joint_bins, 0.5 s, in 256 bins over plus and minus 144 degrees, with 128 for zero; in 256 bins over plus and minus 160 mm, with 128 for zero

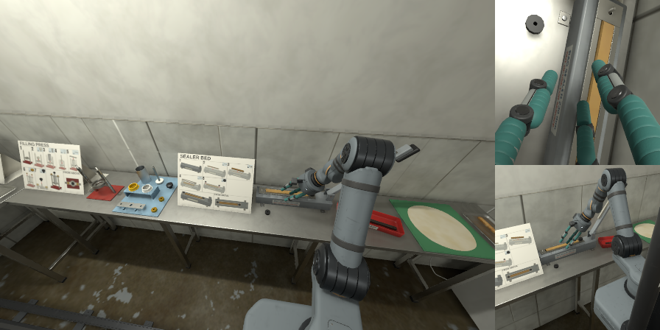R joints 11 0 29 117 49 43 -42, 623 48 120, 29 47 -83, 42 72 55, 48. Torso joints 730. Camera 25 179 775, 77 10 -63, 13 -99 0

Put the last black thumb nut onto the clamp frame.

125 120 126 124 106 127 112 95 128
